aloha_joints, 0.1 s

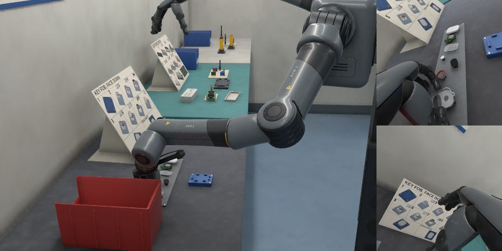R joints 100 40 -67 78 -109 85 -120, 605 46 1255, 0 0 -100, 100 0 0, 96, tips 17 -13 122, 29 106 123, 6 107 125, -18 107 121. L joints 6 52 -16 86 82 -55 -44, 513 380 816, -8 -6 -100, -73 68 2, 18, tips 18 -22 108, 26 -69 109, 6 -44 72, -13 -40 64. Torso joints 750. Camera -67 1370 1446, 39 -85 -34, -91 -41 -2
[0.109, 0.910, -0.282, 1.492, 1.425, -0.969, -0.773, 0.19, 0.018, -0.022, 0.108, 0.026, -0.069, 0.109, 0.006, -0.044, 0.072, -0.013, -0.040, 0.064, 1.742, 0.694, -1.168, 1.370, -1.902, 1.475, -2.097, 1.00, 0.017, -0.013, 0.122, 0.029, 0.106, 0.123, 0.006, 0.107, 0.125, -0.018, 0.107, 0.121, 0.750]

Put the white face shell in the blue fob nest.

[0.109, 0.909, -0.282, 1.491, 1.425, -0.969, -0.773, 0.16, 0.017, -0.023, 0.107, 0.026, -0.066, 0.108, 0.006, -0.044, 0.069, -0.013, -0.041, 0.062, 1.742, 0.693, -1.168, 1.369, -1.903, 1.475, -2.098, 1.00, 0.017, -0.013, 0.122, 0.029, 0.106, 0.124, 0.006, 0.107, 0.125, -0.018, 0.107, 0.121, 0.750]
